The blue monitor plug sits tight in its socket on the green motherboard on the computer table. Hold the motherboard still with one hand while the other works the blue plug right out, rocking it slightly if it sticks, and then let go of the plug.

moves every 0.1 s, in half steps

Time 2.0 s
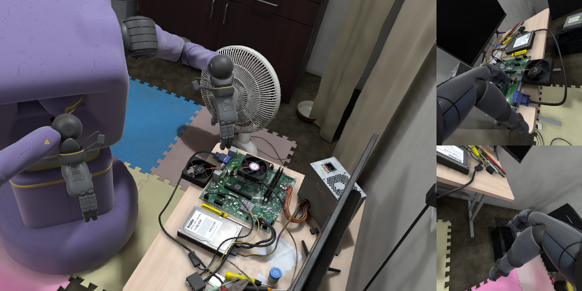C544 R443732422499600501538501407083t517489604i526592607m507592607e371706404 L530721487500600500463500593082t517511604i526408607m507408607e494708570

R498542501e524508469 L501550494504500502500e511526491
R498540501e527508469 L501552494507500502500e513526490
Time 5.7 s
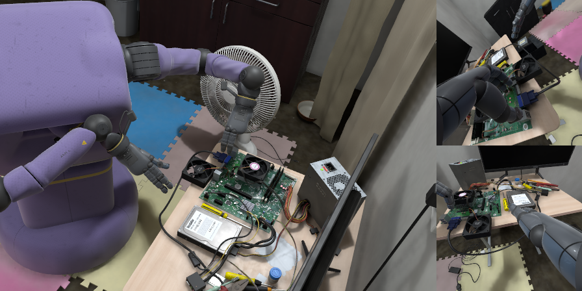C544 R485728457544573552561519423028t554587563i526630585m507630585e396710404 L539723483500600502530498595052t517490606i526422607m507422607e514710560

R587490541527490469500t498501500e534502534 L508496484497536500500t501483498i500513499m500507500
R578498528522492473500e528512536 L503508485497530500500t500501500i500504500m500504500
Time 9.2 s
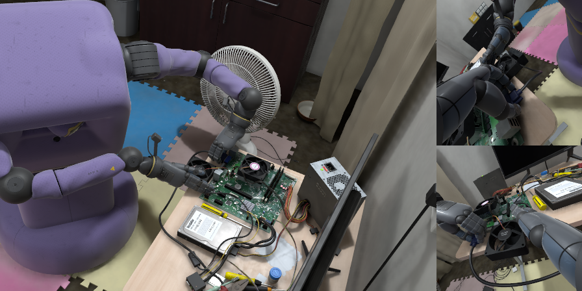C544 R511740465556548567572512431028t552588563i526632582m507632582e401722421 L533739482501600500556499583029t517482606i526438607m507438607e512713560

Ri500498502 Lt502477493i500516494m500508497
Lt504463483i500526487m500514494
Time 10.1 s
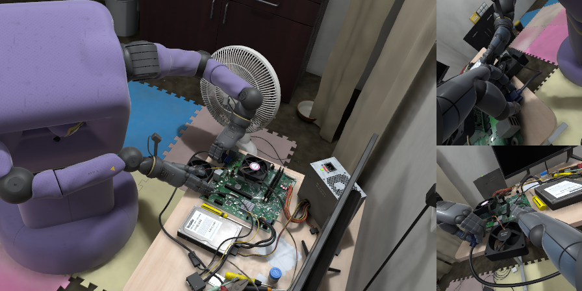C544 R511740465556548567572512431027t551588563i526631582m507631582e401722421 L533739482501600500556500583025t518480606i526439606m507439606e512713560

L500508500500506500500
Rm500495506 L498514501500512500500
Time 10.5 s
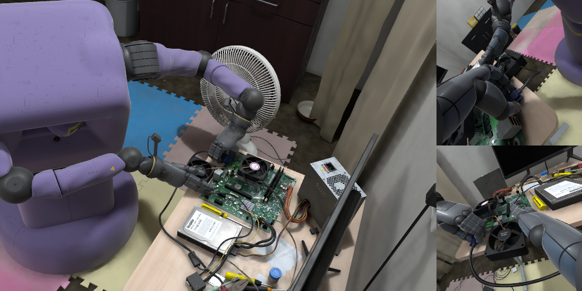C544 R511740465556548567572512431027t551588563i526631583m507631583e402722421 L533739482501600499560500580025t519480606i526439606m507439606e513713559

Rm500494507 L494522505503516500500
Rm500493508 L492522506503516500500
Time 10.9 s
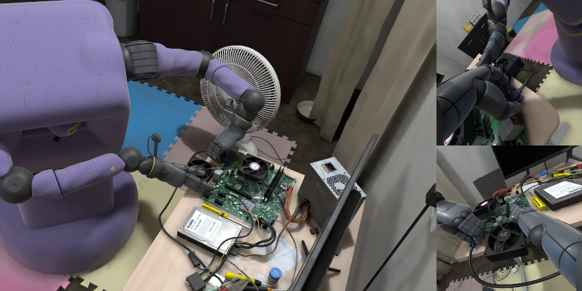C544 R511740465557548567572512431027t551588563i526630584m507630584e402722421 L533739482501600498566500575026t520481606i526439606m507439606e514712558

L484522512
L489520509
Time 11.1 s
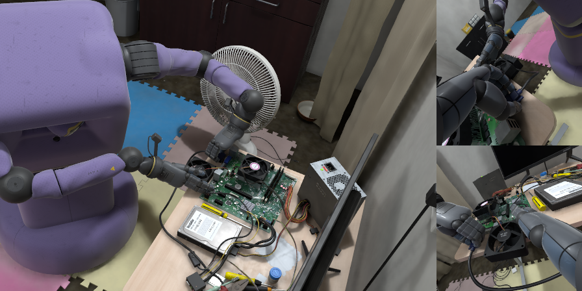C544 R511740465557548567571512431027t551588563i526630584m507630584e402722421 L532740483501600499567500574024t520481605i526441605m507441605e513712559

hold
Rm500493508
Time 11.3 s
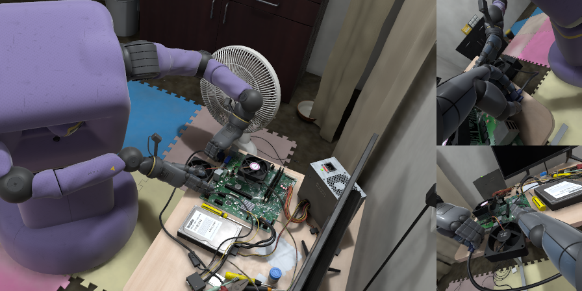C544 R511740465557548567571512431026t551588563i526630584m507630584e402722421 L531740483500600499567501574024t520481606i526441605m507441605e513712559

Li500527486m500515495
hold
L497518502
L498514507502496499500
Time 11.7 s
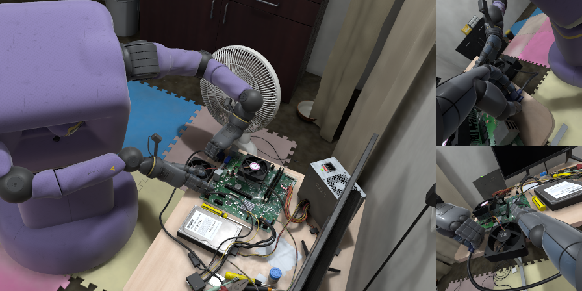C544 R511740465557548567571512431026t551588563i526630584m507630584e402722421 L531740483500600499567501574024t520481606i526441605m507441605e513712559

L498508514502490499500
L502502522502484499500
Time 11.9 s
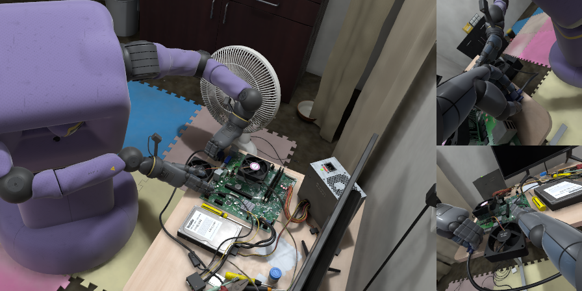C544 R511740465557548567571511431026t551588563i526630584m507630584e402722421 L531740485500600499565501576024t521480605i526441605m507441605e511713560

L504500525502482499500
L504500525500482497500
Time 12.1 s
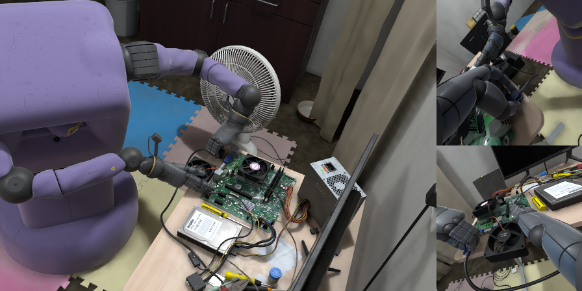C544 R512740465557548567571511431026t551588563i526630584m507630584e402722421 L532739488500600500559500581024t521480605i526441606m507441606e508714562

L503502523500484497500
Rm500493509 L501504517500486500500
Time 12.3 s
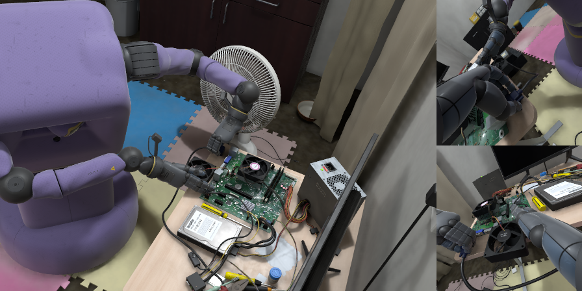C544 R512740465557548567571512431026t551588563i526630584m507630584e402722421 L532739490501600500554499584023t521480605i526441606m507441606e505715564

L502506509500492500500t500468487i500522490m500513496
L501506504t500488498i500508498m500504499
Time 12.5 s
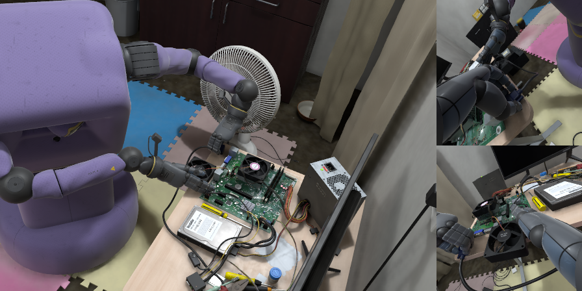C544 R511740465557548567571512431026t551588563i526630584m507630584e402722421 L532739491501600500551500586024t521480605i526441606m507441606e503715565

Lt500501500i500499500m500499500
Rm500493508 Lt500503500i500497500m500497500
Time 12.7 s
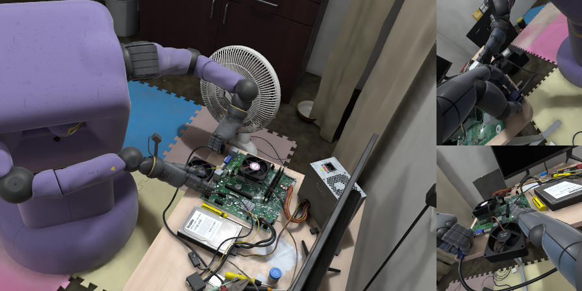C544 R511740465557548567571512431026t551588563i526630584m507630584e402722421 L532739491501600500551500586026t521482606i526440606m507440606e503715565

Lt500504499i500495500m500495500
Lt498509499i500489500m500489500
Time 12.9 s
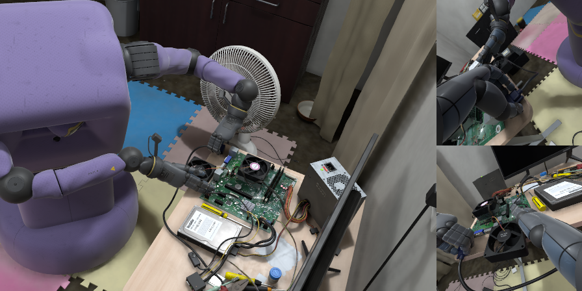C544 R512740465557548567571512431026t551588563i526630584m507630584e402722421 L532740492501600500551500586031t521484605i526437606m507437606e503715565

Rm500493507 Lt497507500i500488501m500492501
Lt497504500i500494500m500497500
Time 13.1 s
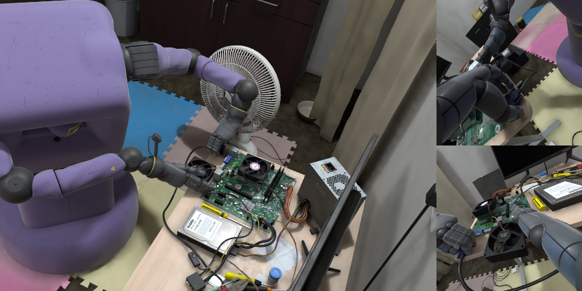C544 R512740465557548567571512431026t551588563i526630584m507630584e402722421 L532740492501600500551499586044t520489605i526430606m507430606e503715565

Lt497500500i500501500m500501500
Li500502500
hold
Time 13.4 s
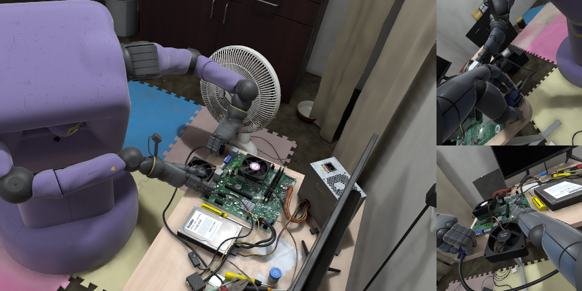C544 R512740465557548567571512431026t551588563i526630584m507630584e402722421 L532740492501600500551499586043t517489605i526431606m507431606e503715565

Rm500494507
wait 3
L502504499
Rm500494506
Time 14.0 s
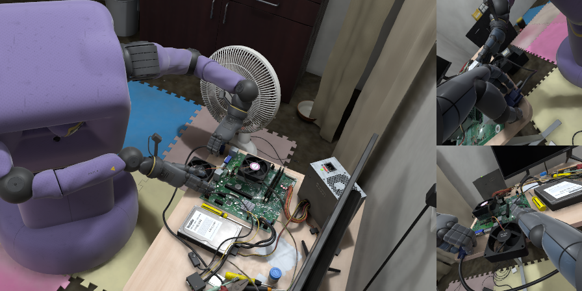C544 R512740465557548567571512431026t551588563i526630584m507630584e402722421 L532740491501600500551499586043t517489605i526431606m507431606e503715565

hold
Rm500493507
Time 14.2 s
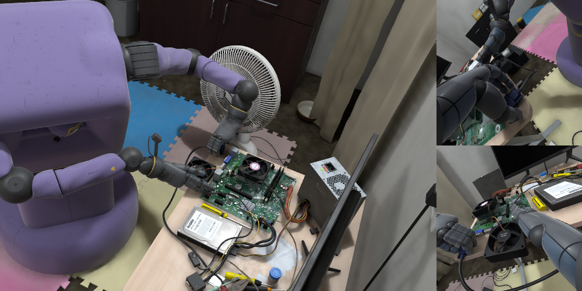C544 R512740465557548567571512431026t551588563i526630584m507630584e402722421 L532740491501600500551499586043t517489605i526431606m507431606e503715565

hold
hold
R495504496m500492508 L498484501
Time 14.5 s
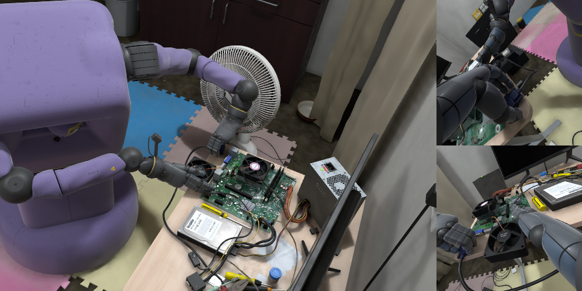C544 R511740465557548567571512431026t551588563i526630584m507630584e402722421 L532740492501600500551500586043t517489605i526431606m507431606e503715565

R488476497 L498460504
R468442502m500494507e498464461 L498438517
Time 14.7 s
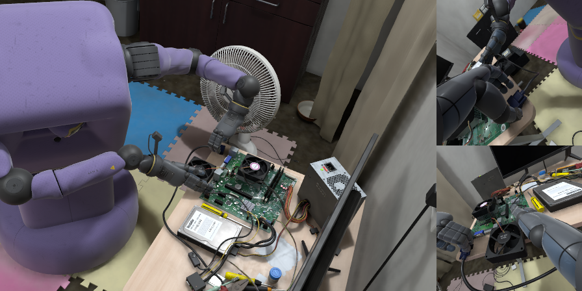C544 R511738464555548568571516431024t551588563i526627587m507627587e402721419 L533736492501600500551499586043t517489605i526431606m507431606e504714565

R446416509i500502498m500497503e487464454 L499424531t500506500i500494500m500494500
R426422512m500502499e477476454 L503428546t500511500i500488500m500488500
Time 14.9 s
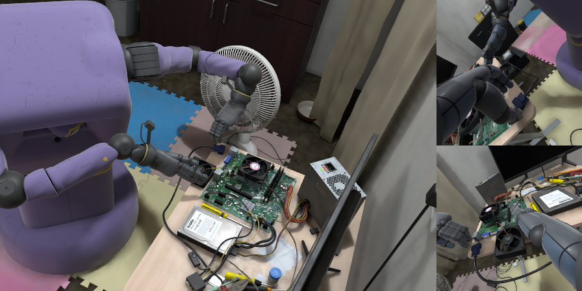C544 R503727465554548569571518432023t551588563i526627588m507627588e400718414 L533725496502600500551499586049t517492605i526428606m507428606e505712565

R420438511i500503497m500503497e472486461 L507442555e499466518
R433462509e478488472 L508462549t500506500i500494500m500494500e494456525
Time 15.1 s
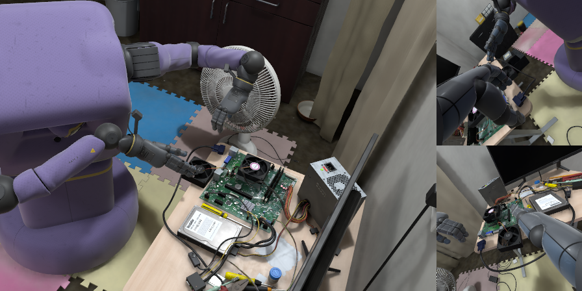C544 R494721467554548569571519432026t551588563i526629585m507629585e396717409 L534719503502600500551499586063t517499605i526420606m507420606e504709567

R455478507e489480476 L506480534e494458522
R477494503e498482484 L503494518e499474511
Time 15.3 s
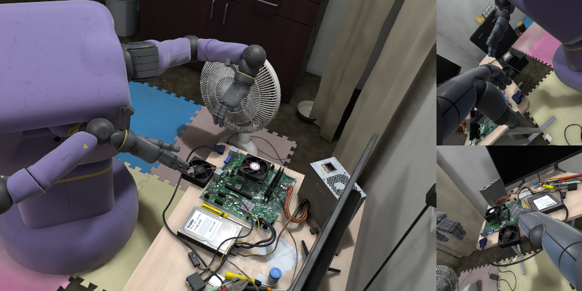C544 R490719467554548569571519432026t551588563i526630585m507630585e394716407 L534718505501600500551499586065t517500605i526419606m507419606e502705570

R493500501500500500500e505488494
Re507490499
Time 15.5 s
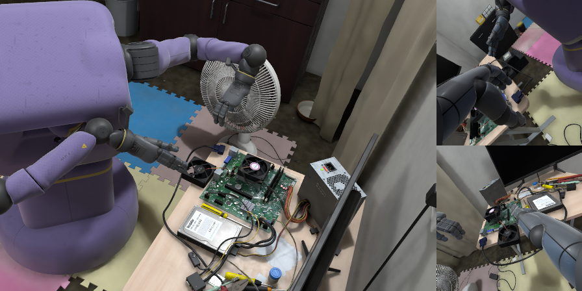C544 R490719467554548569571519432026t551588563i526630585m507630585e394716406 L535718506501600500551499586065t517500605i526419606m507419606e502704571

hold
hold
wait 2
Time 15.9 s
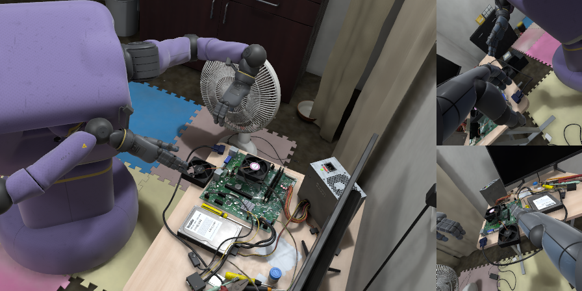C544 R490719467554548569571519432026t551588563i526630585m507630585e394716406 L534718506501600500551499586065t517500605i526419606m507419606e502704571

R499504498
hold
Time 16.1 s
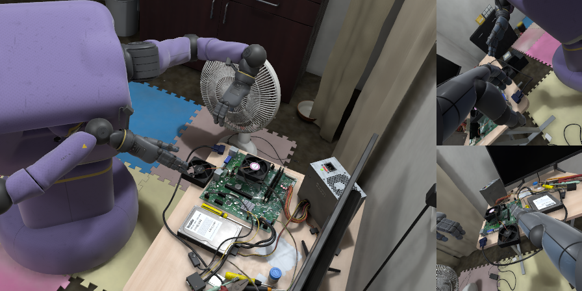C544 R490719467554548569571519432026t551588563i526630585m507630585e394716406 L534718506501600500551499586065t517500605i526419606m507419606e502704571

hold
hold
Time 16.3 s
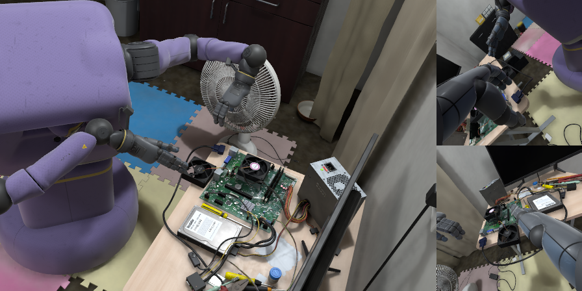C544 R490719467554548569571519432026t551588563i526630585m507630585e393716406 L534718506501600500551499586065t517500605i526419606m507419606e502704571

hold
hold
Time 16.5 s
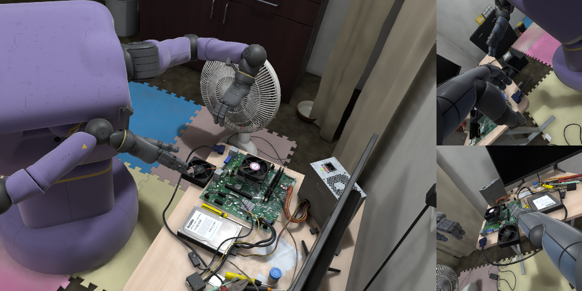C544 R490719467554548569571519432026t551588563i526630585m507630585e393716406 L534718506501600500551499586065t517500605i526419606m507419606e502704571

hold
hold
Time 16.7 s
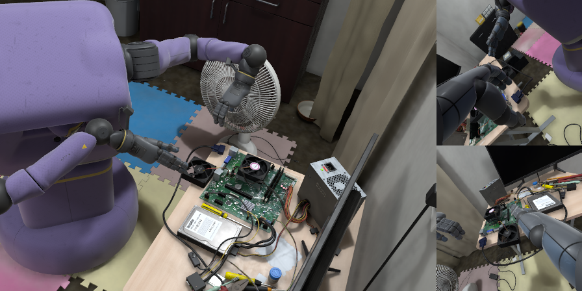C544 R490719467554548569571519432026t551588563i526630585m507630585e393716406 L534718506501600500551499586065t517500605i526419606m507419606e502704571

hold
hold
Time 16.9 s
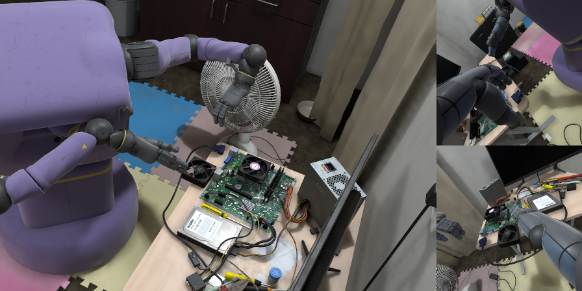C544 R490719467554548569571519432026t551588563i526630585m507630585e393716406 L534718506501600500551499586065t517500605i526419606m507419606e502704571

done
